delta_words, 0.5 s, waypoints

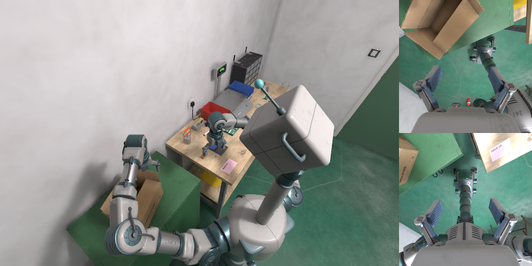R 87 793 638, 0 100 0, 89 0 46, 96. L -236 772 482, 0 100 0, 89 0 46, 96. Base. Camera 1217, 1 72 70, 100 -1 0

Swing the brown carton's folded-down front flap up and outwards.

R up 1 away 1 L right 0 tipaway 0 B496506456
